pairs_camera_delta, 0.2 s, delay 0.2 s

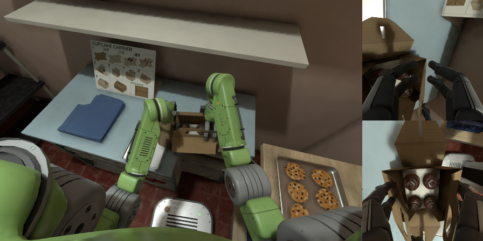R 130 21 713, 0 55 84, -6 84 -54, 124, tips 18 -70 146, 18 70 146, -18 70 146, -18 -70 147. L -49 -35 740, 14 -1 99, 5 -100 -2, 21, tips 18 19 146, 18 -18 146, -18 -18 146, -18 18 146. Base. Head 8 57. Camera 761, 0 -54 -84

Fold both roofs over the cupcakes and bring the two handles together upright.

R: position x=+0 y=+0 z=+0 grip=-1 thumb thumb_x=+0 thumb_y=+0 thumb_z=+0 index index_x=+0 index_y=-1 index_z=+0 middle middle_x=+0 middle_y=+0 middle_z=+0 ring ring_x=+0 ring_y=+0 ring_z=-1 | L: position x=+36 y=+2 z=-2 rotation rx=-0.1 ry=-0.1 rz=+0.0 grip=+5 thumb thumb_x=+0 thumb_y=+2 thumb_z=+0 index index_x=+0 index_y=-3 index_z=+1 middle middle_x=+0 middle_y=-3 middle_z=+1 ring ring_x=+0 ring_y=+3 ring_z=+1
